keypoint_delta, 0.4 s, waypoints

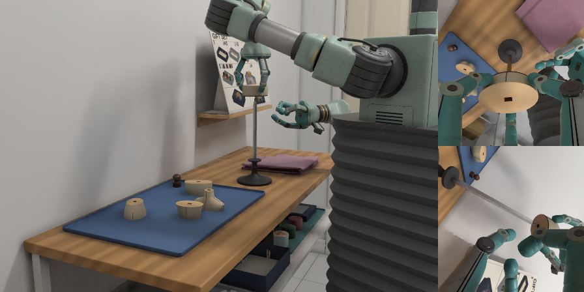R 185 176 1429, -95 0 -31, 0 -100 0, 10, tips 0 0 147, 16 10 108, -17 10 108. L 116 80 1402, 0 100 -2, 65 1 76, 62, tips 0 36 146, 32 -20 146, -37 -21 147. Base. Camera 1228, 0 19 98, 100 1 0

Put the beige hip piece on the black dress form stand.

R500500500500504501500495501t500499500i499499500m500500500 L499507500491499488510500511t499493498i485503496m522509494 B500500500
